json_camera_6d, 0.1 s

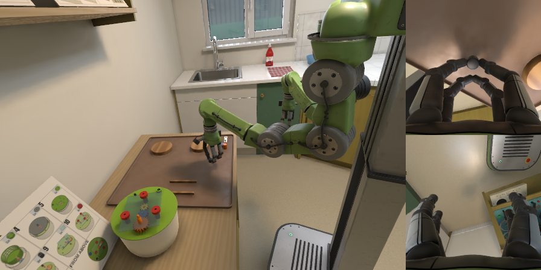R 492 -72 1259, 12 86 49, -46 48 -74, 126, tips 18 -74 147, 18 74 147, -18 74 147, -18 -74 147. L 51 107 1026, 11 86 49, -49 -39 78, 18, tips 18 16 146, 18 -19 146, -18 -6 146, -18 5 146. Base. Camera 647, -12 -86 -49
{"right": {"position": [0.492, -0.072, 1.259], "rotation": [0.880, 0.138, -0.455, -0.461, 0.483, -0.744], "gripper": 0.126, "thumb": [0.018, -0.074, 0.147], "index": [0.018, 0.074, 0.147], "middle": [-0.018, 0.074, 0.147], "ring": [-0.018, -0.074, 0.147]}, "left": {"position": [0.051, 0.107, 1.026], "rotation": [-0.865, 0.330, -0.378, -0.489, -0.385, 0.783], "gripper": 0.018, "thumb": [0.018, 0.016, 0.146], "index": [0.018, -0.019, 0.146], "middle": [-0.018, -0.006, 0.146], "ring": [-0.018, 0.005, 0.146]}, "base": [0.000, 0.000, 0.000]}

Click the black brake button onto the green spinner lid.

{"right": {"position": [0.492, -0.072, 1.259], "rotation": [0.880, 0.138, -0.455, -0.461, 0.484, -0.744], "gripper": 0.126, "thumb": [0.018, -0.074, 0.147], "index": [0.018, 0.074, 0.147], "middle": [-0.018, 0.074, 0.147], "ring": [-0.018, -0.074, 0.147]}, "left": {"position": [0.018, 0.103, 0.992], "rotation": [-0.799, 0.374, -0.471, -0.590, -0.341, 0.732], "gripper": 0.004, "thumb": [0.018, 0.005, 0.142], "index": [0.018, -0.002, 0.139], "middle": [-0.018, 0.009, 0.138], "ring": [-0.018, -0.010, 0.138]}, "base": [0.000, 0.000, 0.000]}
